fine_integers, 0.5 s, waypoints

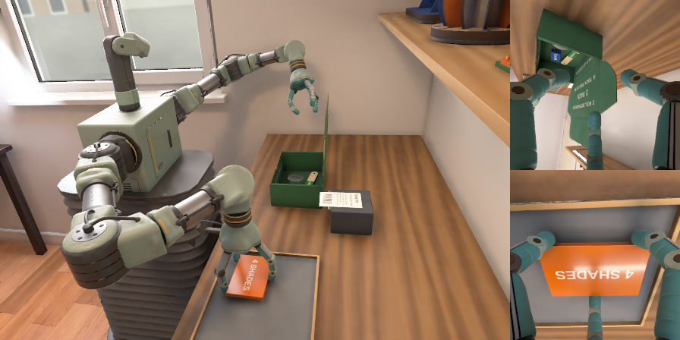R 412 -322 28, 0 0 -100, 55 83 0, 105, tips 0 -60 147, 51 26 147, -56 32 146. L 529 357 211, 25 -59 -77, 59 72 -36, 68, tips 0 42 146, 36 -21 146, -36 -21 146. Base. Camera 596 -934 622, -19 87 -46, 98 18 -7
41225,-32182,2810,-9047,-30055,49,10524,0,-5981,14740,5118,2570,14747,-5617,3226,14646,52872,35734,21116,7222,25020,-7313,6791,0,4223,14641,3620,-2113,14624,-3606,-2098,14627,0,0,0

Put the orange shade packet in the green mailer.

41429,-31231,10156,-9045,-30059,41,8942,0,-5381,14740,3857,2500,14748,-3883,2243,14729,52864,35713,21127,7221,25013,-7317,6818,0,4236,14640,3647,-2142,14629,-3633,-2127,14632,-2,0,2
